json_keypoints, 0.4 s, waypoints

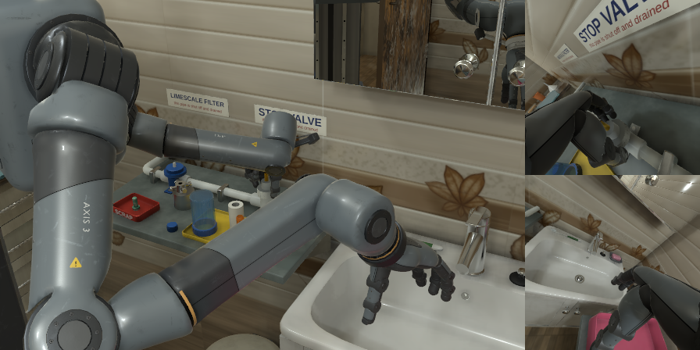R 389 -424 216, 0 1 -100, 100 0 0, 96, tips 17 -13 122, 29 106 123, 6 107 125, -18 107 121. L 568 184 68, 1 1 -100, -11 -99 -1, 54, tips 17 -11 124, 27 -82 125, 6 -82 124, -13 -40 66. Base. Camera -158 -917 819, 48 74 -48, 82 -57 -5
{"right": {"points": [388.0, -425.5, 336.0, 330.6, -424.5, 215.7, 446.6, -424.4, 216.3], "thumb": [16.8, -12.7, 121.9], "index": [29.1, 106.0, 123.5], "middle": [5.6, 107.0, 124.6], "ring": [-18.0, 106.8, 121.1]}, "left": {"points": [567.1, 182.9, 188.5, 563.7, 147.3, 68.0, 571.9, 221.3, 68.9], "thumb": [17.1, -11.0, 123.5], "index": [26.8, -82.2, 124.9], "middle": [5.6, -81.7, 124.5], "ring": [-13.1, -40.3, 66.5]}, "base": [0.0, 0.0, 0.000]}

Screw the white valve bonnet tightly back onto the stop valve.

{"right": {"points": [388.7, -425.9, 335.7, 331.3, -424.9, 215.4, 447.2, -424.9, 215.9]}, "left": {"points": [567.4, 182.1, 187.6, 563.9, 151.0, 67.2, 571.7, 216.1, 68.0], "thumb": [17.1, -16.0, 123.5], "index": [26.8, -77.2, 124.9], "middle": [5.6, -76.7, 124.5], "ring": [-13.3, -40.4, 66.0]}, "base": [0.1, 0.0, 0.000]}
